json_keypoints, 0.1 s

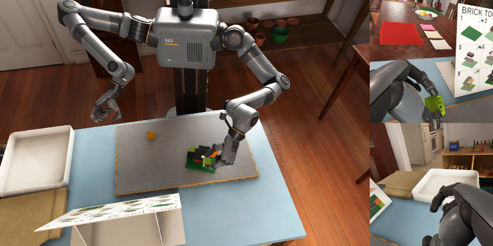R 498 -280 161, 64 21 -74, 32 -95 0, 26, tips 18 17 108, 27 75 109, 6 44 75, -13 40 66. L 625 151 135, 7 -70 -71, -97 -22 12, 14, tips 15 -24 123, 25 -65 125, 6 -45 63, -14 -42 57. Base. Camera 1116 147 1029, -59 -10 -80, -12 99 -3
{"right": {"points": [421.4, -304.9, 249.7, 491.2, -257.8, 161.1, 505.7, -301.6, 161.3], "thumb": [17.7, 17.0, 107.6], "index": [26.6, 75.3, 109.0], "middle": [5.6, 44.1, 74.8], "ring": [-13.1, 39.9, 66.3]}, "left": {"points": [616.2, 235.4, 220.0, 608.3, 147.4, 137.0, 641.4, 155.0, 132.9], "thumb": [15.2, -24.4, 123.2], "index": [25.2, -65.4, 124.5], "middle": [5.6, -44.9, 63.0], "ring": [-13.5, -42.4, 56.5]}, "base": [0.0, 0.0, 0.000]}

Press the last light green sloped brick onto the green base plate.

{"right": {"points": [421.6, -305.0, 249.7, 491.4, -257.9, 161.0, 505.9, -301.8, 161.2], "thumb": [17.8, 17.4, 107.6], "index": [26.7, 75.2, 108.9], "middle": [5.6, 44.1, 74.9], "ring": [-13.3, 40.2, 65.6]}, "left": {"points": [624.3, 281.1, 196.1, 615.5, 194.8, 112.6, 635.3, 197.6, 110.1], "thumb": [19.2, -42.2, 119.1], "index": [24.2, -48.8, 118.6], "middle": [5.6, -44.4, 63.6], "ring": [-13.4, -42.4, 56.4]}}
